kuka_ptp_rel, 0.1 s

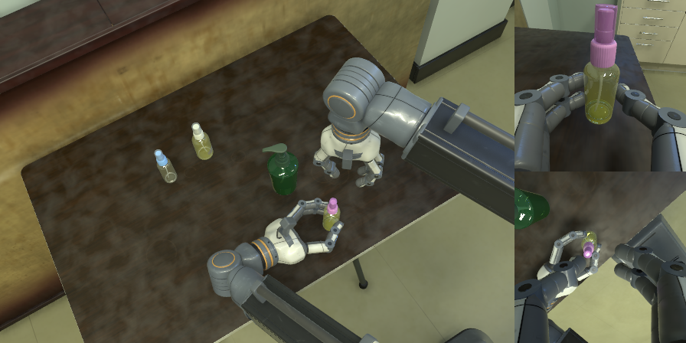R joints -25 98 179 -2 -99 157, 587 72 198, -1 -4 -100, -67 -74 4, 30, tips 0 -24 145, 12 23 147, -12 23 147. L joints 18 65 188 71 -98 -28, 584 105 45, 4 -97 -24, -100 -4 1, 26, tips 0 22 145, 12 -21 146, -12 -21 146. Torso joints 601. Camera 268 363 983, 46 -17 -87, -50 -86 -9

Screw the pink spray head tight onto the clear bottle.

R: PTP_REL {A1 0.96, A2 0.54, A3 -1.6, A4 -0.03, A5 -0.51, A6 -0.99}
R: GRIP(30.0)
L: PTP_REL {A1 -0.01, A2 -0.12, A3 1.4, A4 -0.01, A5 0.05, A6 -0.11}
L: GRIP(11.2)
